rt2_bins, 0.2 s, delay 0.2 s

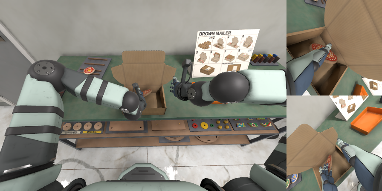R 464 -77 1023, 48 81 -35, 52 -58 -62, 24, tips 47 87 62, 22 120 82, 3 128 86, -15 122 82. L 503 -40 929, 63 -77 -14, -50 -53 69, 20, tips 47 -87 63, 22 -121 81, 9 -119 94, -13 -119 86. Base. Head 0 52. Camera 129 -1 1376, 61 0 -79, 0 -100 0

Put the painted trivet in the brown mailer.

0 128 128 128 128 128 128 178 128 128 128 128 128 128 128 128 128 128 128 128 123 123 121 149 124 116 191 128 128 128 128 128 128 128 128 128 128 128 128 128 128 128 128 128
